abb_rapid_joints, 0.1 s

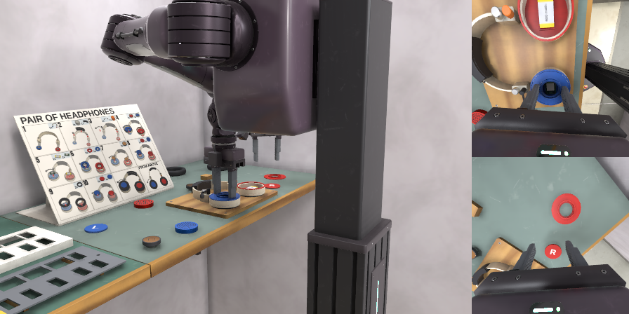R joints 95 94 -107 114 -79 -5 -25, 336 -441 87, 0 1 -100, -71 -70 0, 61. L joints 92 -17 -111 93 -68 1 -79, 290 -139 49, 0 0 -100, -99 14 0, 45. Torso joints 784. Base. Camera -394 803 375, 55 -81 -20, -83 -56 -1
T_ROB_R: MoveAbsJ [94.6,94.3,-106.9,114.3,-78.7,-5.2,-25.3], vmax, fine, tool0;
T_ROB_R: g_MoveTo 60.7;
T_ROB_L: MoveAbsJ [92.4,-16.5,-111.0,92.9,-68.2,1.2,-78.7], vmax, fine, tool0;
T_ROB_L: g_MoveTo 44.6;
Set_torso [784.2];
Set_base [0.0,0.0,0.0];

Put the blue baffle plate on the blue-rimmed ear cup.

T_ROB_R: MoveAbsJ [94.6,94.4,-106.8,114.4,-78.7,-5.2,-25.3], vmax, fine, tool0;
T_ROB_L: MoveAbsJ [92.3,-16.5,-111.1,92.9,-68.0,1.0,-78.7], vmax, fine, tool0;
T_ROB_L: g_MoveTo 59.6;
Set_base [0.1,0.0,0.0];
